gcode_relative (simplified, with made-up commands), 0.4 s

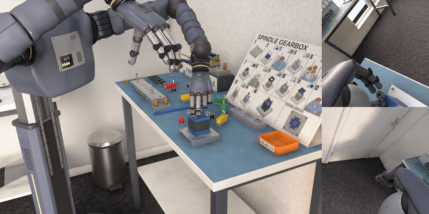R 559 -183 384, 0 0 -100, 100 0 0, 96, tips 15 -12 123, 21 106 124, 4 106 125, -13 107 122, -28 104 102. L 505 163 114, 0 1 -100, -37 93 1, 17, tips 15 -31 125, 23 -63 126, 6 -63 125, -10 -41 66, -22 -40 59. Base. Camera 939 -806 575, -47 80 -38, 87 49 -5

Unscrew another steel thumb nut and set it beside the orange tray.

T2 G91 G1 X-0.1 Y-0.4 Z0.1 A-0.3 B0.0 C-38.0 S16.2
